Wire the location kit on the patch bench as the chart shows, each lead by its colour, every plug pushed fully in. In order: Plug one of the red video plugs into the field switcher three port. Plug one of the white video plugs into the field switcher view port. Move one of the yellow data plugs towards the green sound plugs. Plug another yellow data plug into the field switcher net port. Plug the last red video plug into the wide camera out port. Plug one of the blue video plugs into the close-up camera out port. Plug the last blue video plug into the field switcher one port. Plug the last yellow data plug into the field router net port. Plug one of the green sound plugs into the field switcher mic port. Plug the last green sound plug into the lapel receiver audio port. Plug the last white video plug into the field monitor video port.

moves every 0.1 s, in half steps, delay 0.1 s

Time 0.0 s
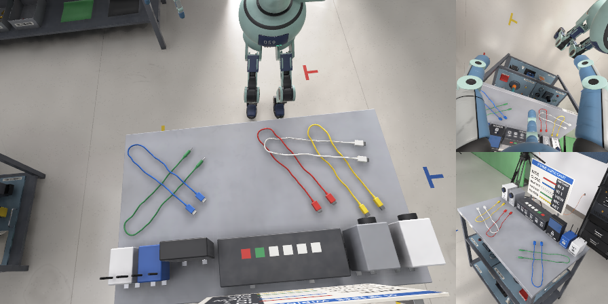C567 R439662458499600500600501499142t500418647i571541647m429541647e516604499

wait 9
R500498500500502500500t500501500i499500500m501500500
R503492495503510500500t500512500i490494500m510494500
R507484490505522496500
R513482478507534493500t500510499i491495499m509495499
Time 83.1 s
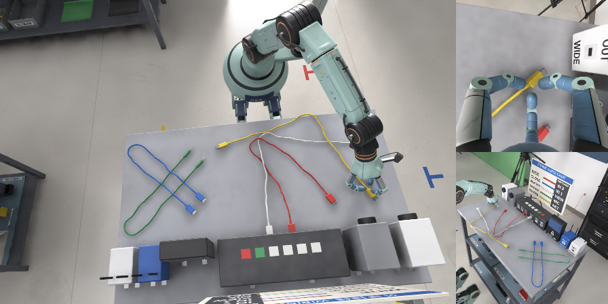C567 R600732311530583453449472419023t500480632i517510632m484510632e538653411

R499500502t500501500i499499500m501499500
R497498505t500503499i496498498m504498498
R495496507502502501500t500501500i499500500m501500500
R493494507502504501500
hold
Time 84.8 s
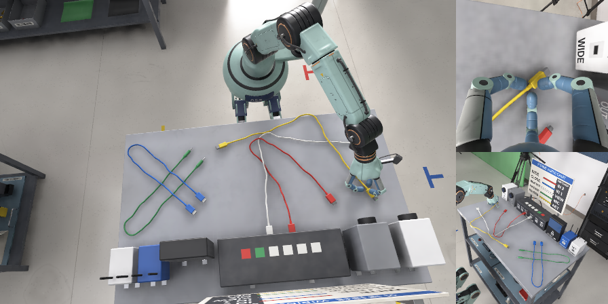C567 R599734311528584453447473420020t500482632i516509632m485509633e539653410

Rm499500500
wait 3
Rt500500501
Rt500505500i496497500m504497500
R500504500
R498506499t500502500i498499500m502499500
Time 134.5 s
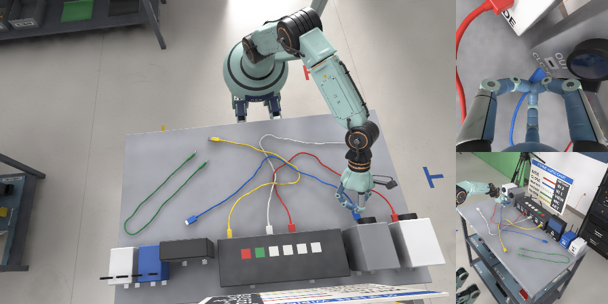C567 R583727292506573432411473463001t500491633i505503631m492506634e539656407

Rm509493493
Rt500507495
hold
hold
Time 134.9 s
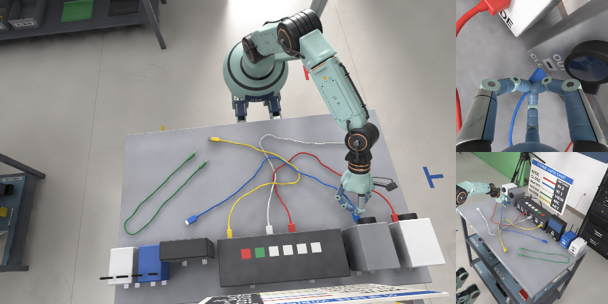C567 R583727292506573432411473463001t500491633i505503631m492506634e539656407

R500498497498500499500
R499494494500500497500
R500492493501502496500
R500494493
R499498494
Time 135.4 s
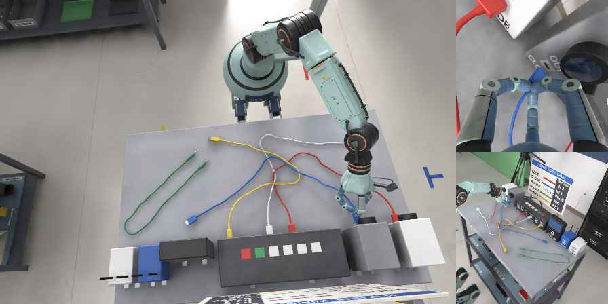C567 R583726290507573432410475464001t500491633i505503631m492506634e539656406

R499498494
R501498496
R501500496
R502502494
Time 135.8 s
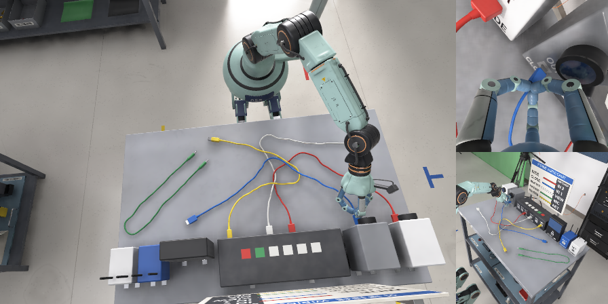C567 R583725289507573432410475464001t500491633i505503631m492506634e539657406

R500500493i494497496
R500500500t500509494i493496495m511492491
Ri492496494m512492490
hold
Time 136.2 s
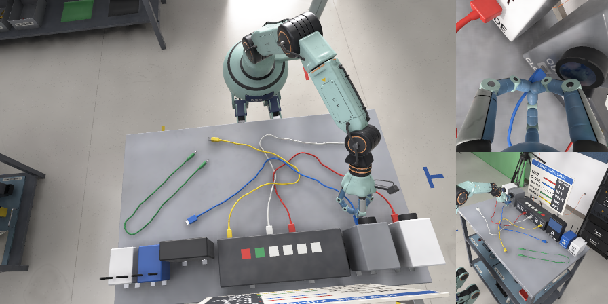C567 R583726289507573432410475464001t500491633i505503631m492506634e539657406

hold
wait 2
Rt500508495i494497496m510493492
R499500504t500507495m509493493
R500500507
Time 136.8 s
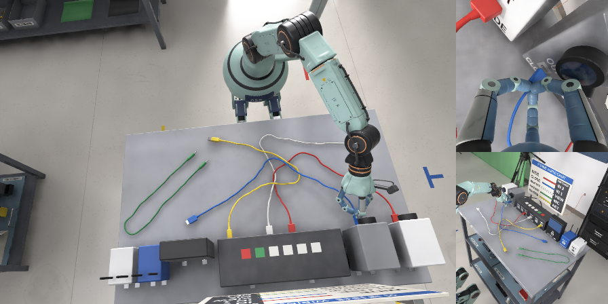C567 R583726290507573432410475464001t500491634i505503631m492506634e539657406

hold
hold
R500502497
R501502496
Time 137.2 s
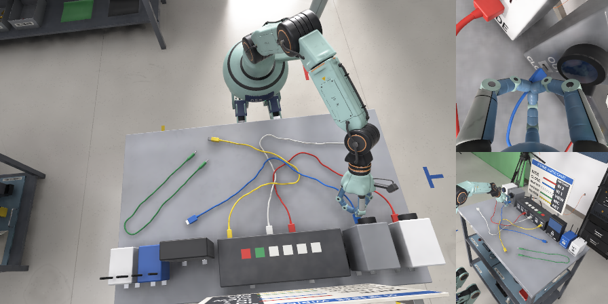C567 R583726290507573432410475464001t500491634i505503631m492506634e539656406

R502500494
R501500496
R499500494
R500500493t500508494i493496495m510493492
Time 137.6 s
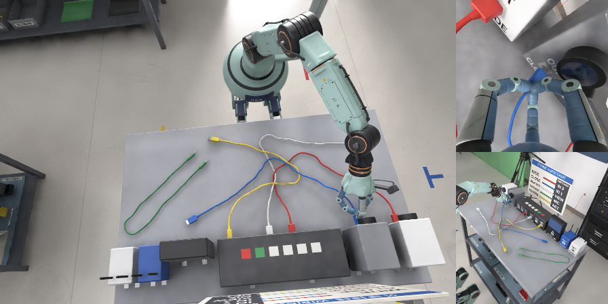C567 R583726289507573432410475464001t500491634i505503631m492506634e539657406

R500500500t500509493i492495494m512492490
Rt500510493
hold
hold
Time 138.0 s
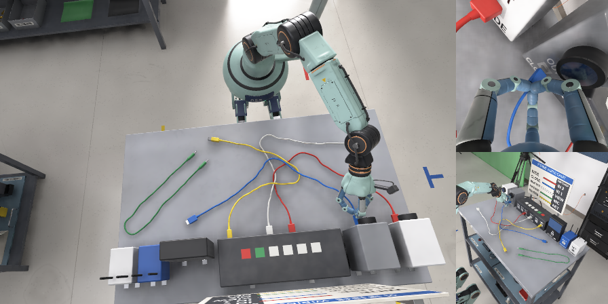C567 R583726289507573432410475464001t500491634i505503631m492506634e539657406

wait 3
R500500503t500507495i494497496m509493493
R500500507
R498500506
hold
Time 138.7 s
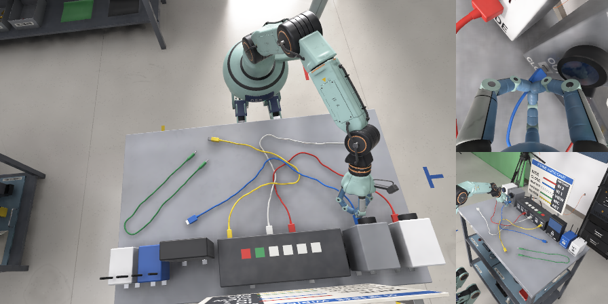C567 R583726290507573432410475464001t500491634i505503631m492506634e539656406

R498502499
R499502494
R500500493
R502500494
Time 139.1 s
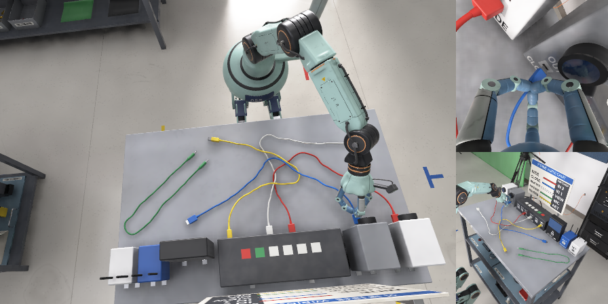C567 R583726289507573432410475464001t500491634i505503631m492506634e539657406

R501500496
R501500496
R500500493t500508494i494496495m510493492
R500500493t500509493i493496494m511492490
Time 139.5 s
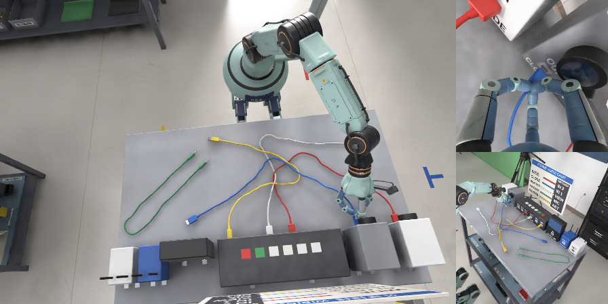C567 R583726289507573432410475464001t500490634i505503631m492506634e539658405

R500500500t500510493i492495494m513492490
hold
hold
Ri491495493
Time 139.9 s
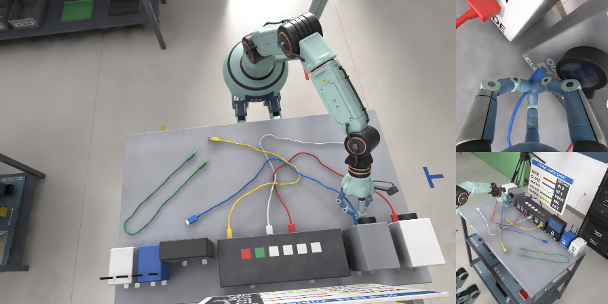C567 R583726289507573432410475464001t500491634i505503631m492506634e539657405

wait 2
R501498496496500499500i492496494m512492490
R500498493490500500500t500508495i494497496m510493492
R500498490487502501500t500509494i493496495m511492491
R503500490486502500500t500510493i492495494m512492490
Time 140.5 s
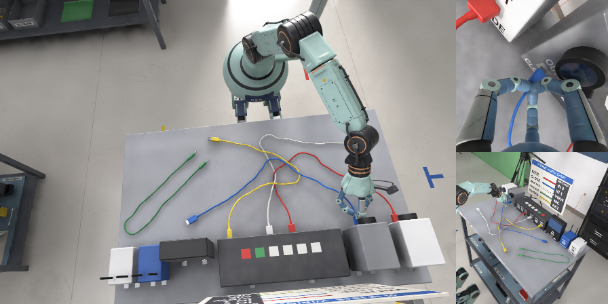C567 R583726288507570429410473465001t500491634i505503631m492506634e539657406

R502500487486502500500t500511492i491495492m514491488
R500500486488500499500
R500502486493500500500
R500502486
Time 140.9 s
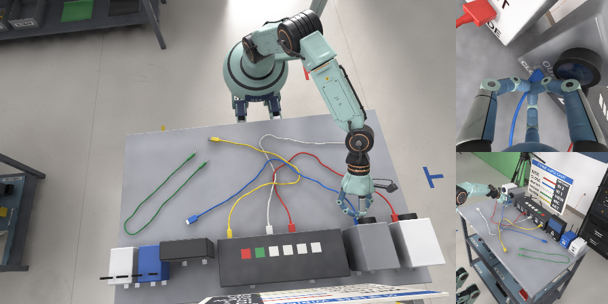C567 R583726287506564423410471468001t500490634i505503631m492506634e539657406

R500502483
R500502480
hold
hold
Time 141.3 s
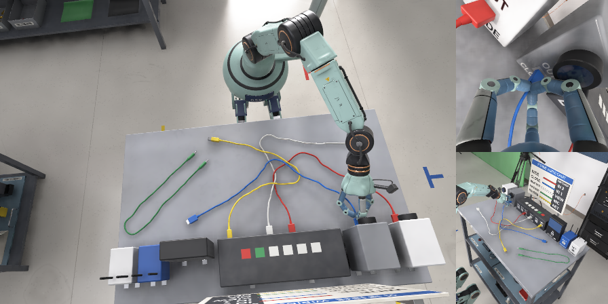C567 R583726287506563423410470468001t500490633i504502630m491505633e540657406

R500500490
R498500496
R498500499
hold
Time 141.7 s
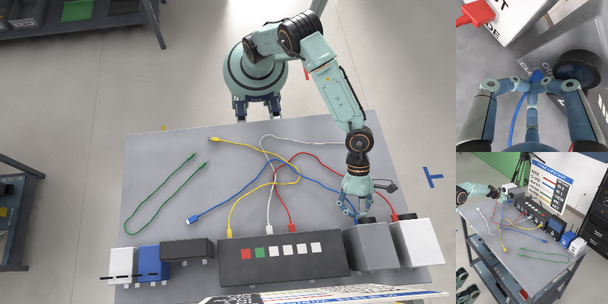C567 R583726287506563423410470468001t500490633i504502630m492506634e539657406

hold
R497500500m514491489
R498500503t500507495i495497496m510494492
R498500506t500498497i504502500m500499496
R499498509t500496499i507504502m497501499
